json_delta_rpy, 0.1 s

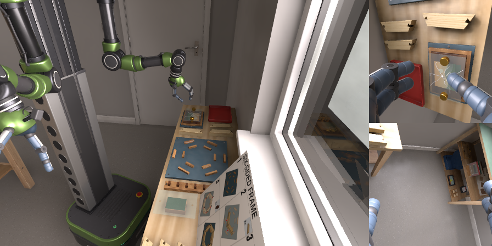R 349 -469 363, 53 -51 -68, 8 -77 63, 126, tips 0 -75 146, 12 74 147, -12 74 147. L 420 355 204, 41 15 -90, -89 -13 -43, 42, tips 0 30 146, 12 -29 146, -12 -29 146. Base. Camera 854 -642 722, -34 77 -53, 91 41 0

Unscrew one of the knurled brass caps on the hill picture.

{"right": {"position": {"x": -0.4, "y": -0.5, "z": -0.1}}, "left": {"position": {"x": -0.4, "y": -0.4, "z": 0.3}}, "base": {"forward": 6.5, "left": 15.3, "turn_left": 0.0}}
